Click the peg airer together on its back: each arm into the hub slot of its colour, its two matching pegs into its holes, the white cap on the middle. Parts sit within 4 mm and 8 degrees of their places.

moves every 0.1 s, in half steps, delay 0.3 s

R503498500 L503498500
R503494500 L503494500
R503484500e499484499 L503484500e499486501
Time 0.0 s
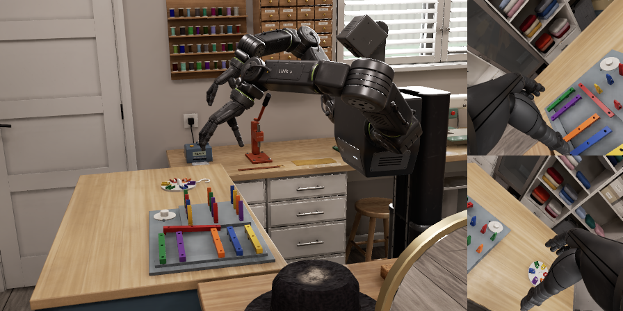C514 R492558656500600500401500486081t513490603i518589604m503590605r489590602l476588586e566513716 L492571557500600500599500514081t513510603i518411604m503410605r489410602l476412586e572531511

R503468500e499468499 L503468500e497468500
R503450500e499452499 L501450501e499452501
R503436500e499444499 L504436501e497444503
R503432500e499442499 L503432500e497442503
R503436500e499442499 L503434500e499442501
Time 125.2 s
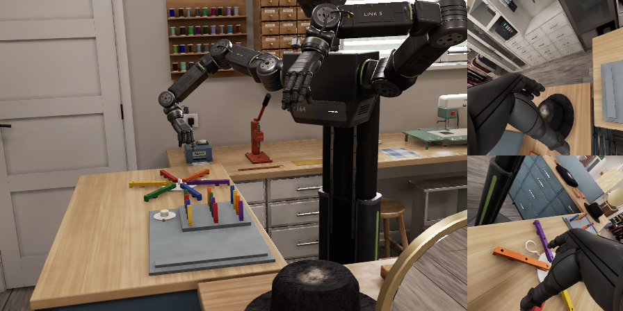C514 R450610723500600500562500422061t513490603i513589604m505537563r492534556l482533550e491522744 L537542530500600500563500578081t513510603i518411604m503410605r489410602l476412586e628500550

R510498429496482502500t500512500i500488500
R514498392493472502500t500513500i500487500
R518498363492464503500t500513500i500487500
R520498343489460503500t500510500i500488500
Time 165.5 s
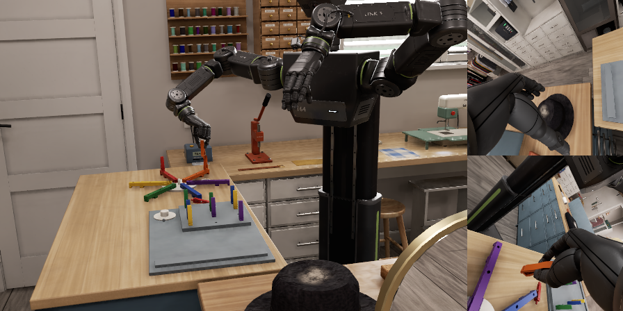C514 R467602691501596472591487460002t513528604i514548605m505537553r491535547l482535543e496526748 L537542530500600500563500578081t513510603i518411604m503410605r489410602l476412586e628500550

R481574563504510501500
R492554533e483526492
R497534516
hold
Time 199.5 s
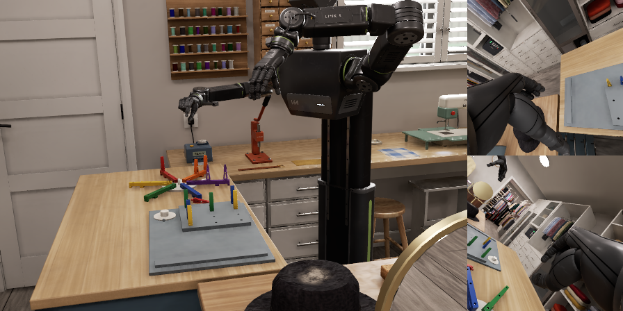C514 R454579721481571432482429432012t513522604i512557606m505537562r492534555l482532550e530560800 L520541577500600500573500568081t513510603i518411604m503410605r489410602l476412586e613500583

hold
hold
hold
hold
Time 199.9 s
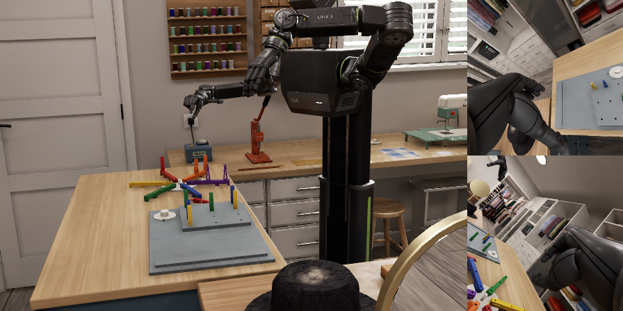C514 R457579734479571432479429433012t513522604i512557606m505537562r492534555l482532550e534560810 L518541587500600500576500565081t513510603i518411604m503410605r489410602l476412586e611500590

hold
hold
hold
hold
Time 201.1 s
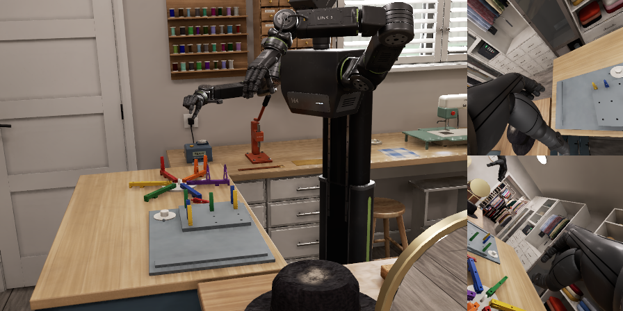C514 R456579732479571433480429432012t513522604i512557606m505537562r492534555l482532550e534560810 L517542586500600500576500566081t513510603i518411604m503410605r489410602l476412586e611500590

Lm502520466r503529456l504540462
Ll503516464
Ll501502482
Ll500500494
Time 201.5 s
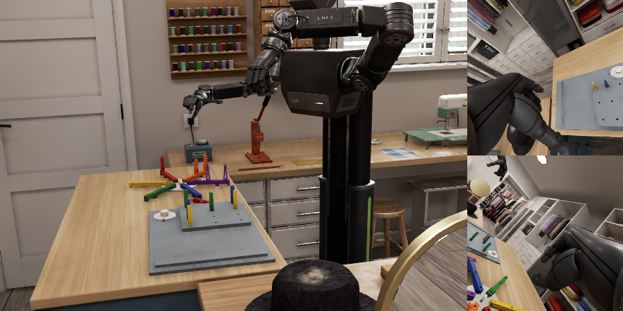C514 R456579732479571433479429432012t513522604i512557606m505537562r492534555l482532550e534560810 L517542586500600500576500566063t513510603i514411604m504458581r490459585l479451587e611500590

L500502500r500500499l500499498
L489512503499496499500l500499498
L467536513496490499500
L435572528490482499500e411506503
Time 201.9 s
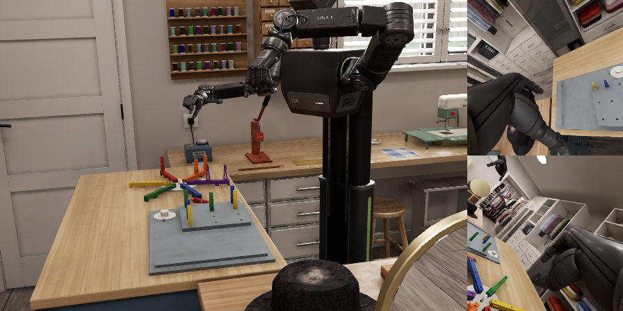C514 R456579732479571433479429432012t513522604i512557606m505537562r492534555l482532550e534560810 L517542586500600500576500566060t513511603i513412604m505463563r492466556l482468552e611500590

L399610552486478504500e367520507
L372644586485478514500e328542518
L354670630489482525500
L354686675496490537500
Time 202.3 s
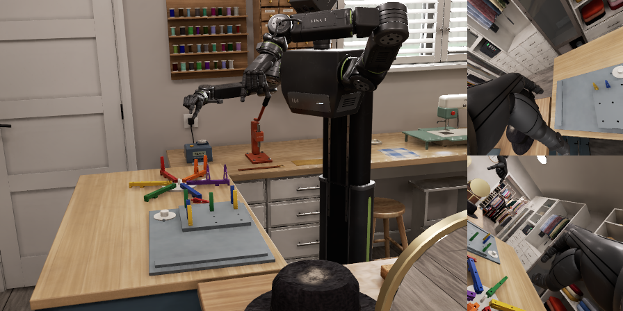C514 R457579732479571433480429432012t513522604i512557606m505537562r492534555l482532550e534560810 L513546587501600498573500569060t513511603i513412604m505463563r492466556l482467550e605500590

L370684717508498545500e308606570
L397666741518506549500e332612583
L426636738528510547500e364606585
L456600705529512539500e402594573
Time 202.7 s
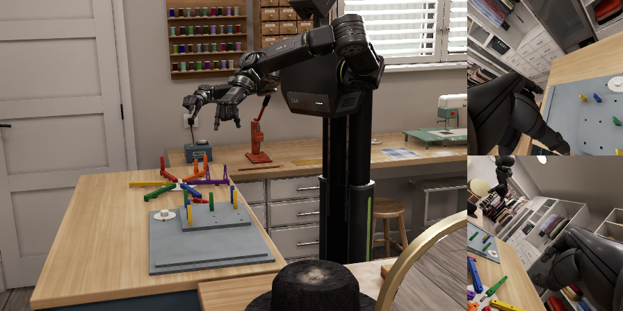C514 R456579732479571433479430432012t513522604i512557606m505537562r492534555l482532550e534560810 L488575607490599491563513576060t513511603i513412604m505463563r492466556l482467550e568512598

L478564647524510527500e439566553
L493532583515506516500e469540529
L501512535e487514515
hold
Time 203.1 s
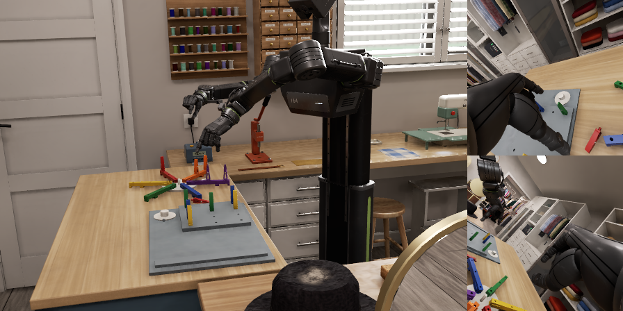C514 R456579732479571433479429432012t513522604i512557606m505537562r492534555l482532550e534560810 L475596644468595504563518576060t513511603i513412604m505463563r492466556l482467550e550527610

hold
hold
hold
hold
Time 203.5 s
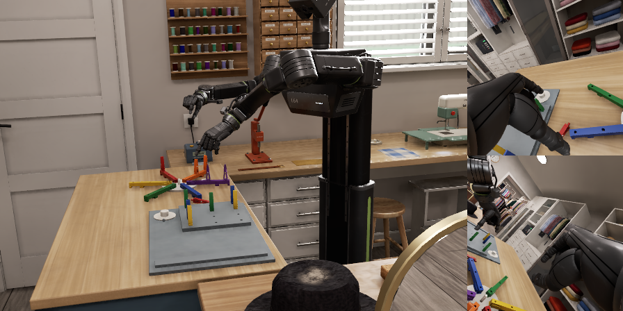C514 R456579732479571433479429432012t513522604i512557606m505537562r492534555l482532550e534560810 L475599651463593509563517575060t513511603i513412604m505463563r492466556l482467550e549529612

hold
L506498500
hold
L506498500
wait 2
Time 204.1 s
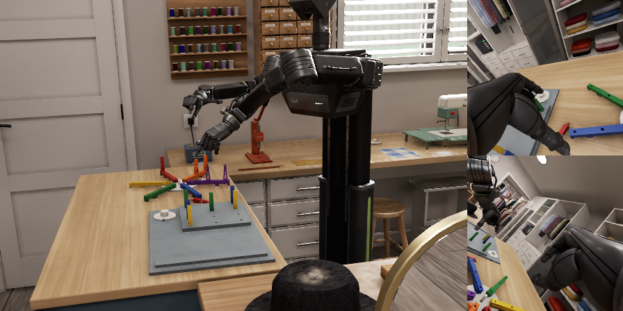C514 R456579732479571433479429432012t513522604i512557606m505537562r492534555l482532550e534560810 L475599651463593510564517575060t513511603i513412604m505463563r492466556l482467550e549529612

L503502497503498500500t500495501i500506501
L503510494506496503500t500489501i500511501
L501530487513488506500t500488501i500512500
L499552477519478512500t500487500i500508499
L497572465526468518500t500488500i500508499
L495586458532460524500t500488500i500511500e519614482
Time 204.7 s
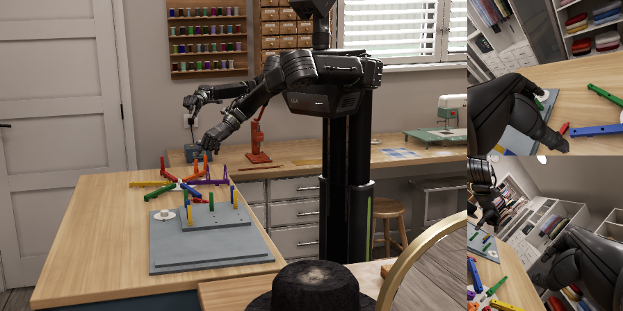C514 R456579732479571433479429432012t513522604i512557606m505537562r492534555l482532550e534560810 L475599651463592510563517576052t513506604i513419606m505463563r492466556l482467550e549529611

L496594456533458527500t500488500i500513500e530640484
L496598459530458527500t500490500i500512500e543654491
L498592466522466523500t500492500i500505500e541642505
L500582476517476518500t500498500i500504500e536618514
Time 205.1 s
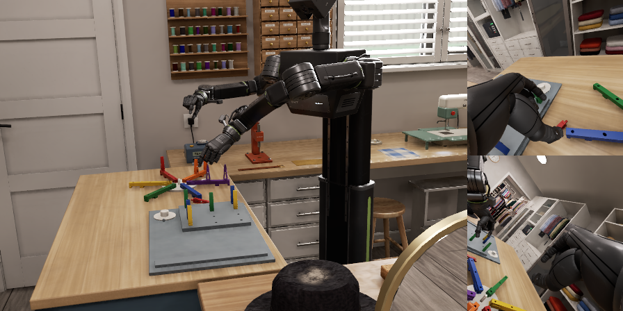C514 R456579732479571433479429432012t513522604i512557606m505537562r492534555l482532550e534560810 L473609647454587516550511586031t513490605i513431605m505463563r492466556l482467550e550541609

L504560487t500497500e528582514
L503538494503494505500t500498499i500504499r500500499e519554512
Lt500490497i501511497m500500498r500500498l500500498
L503506500t500498500i500502500m499500500r500500499l501500500
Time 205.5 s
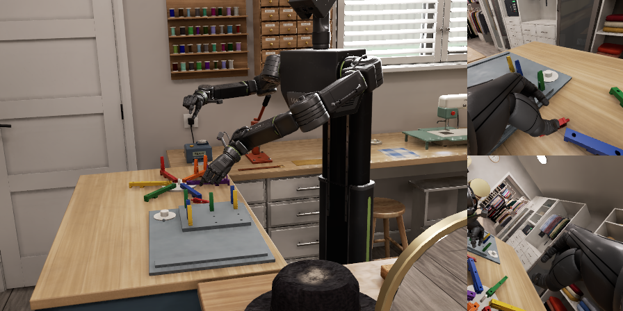C514 R456579732479571433479429432012t513522604i512557606m505537562r492534555l482532550e534560810 L472625641440578518530502595015t513481605i513442605m506464563r492466556l482467550e558566609

Lt500492498i501507498m500500499r500500499l501500499
Lt499504502i499494502m500500501r500500501l500500501
Lt500503501
hold
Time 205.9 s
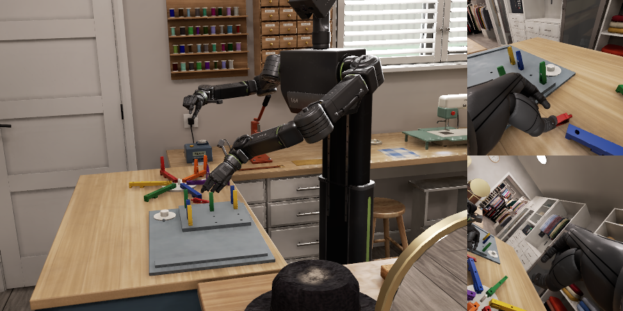C514 R456579732479571433479429432012t513522604i512557606m505537562r492534555l482532550e534560810 L472628640439577517529502596007t513475603i513448604m505464562r492466554l482467550e559570609

L503508500
L500522500t500501500e508530512
L500536500e514546518
L500540500501498499500e518554522
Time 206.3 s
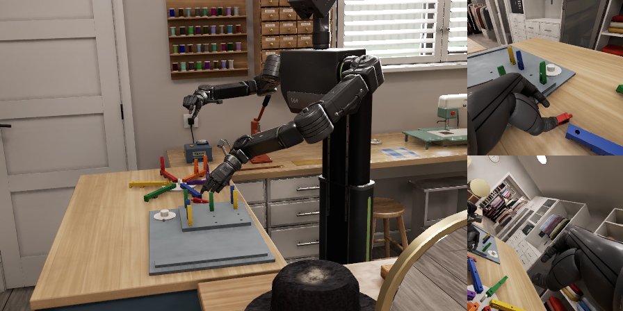C514 R456579732479571433479429432012t513522604i512557606m505537562r492534555l482532550e534560810 L472629640439577517529502596011t513477604i513444606m505464562r492466555l482467550e559570609

L503538500e518550522
L503532500e517540520
L504522498e511528515
hold
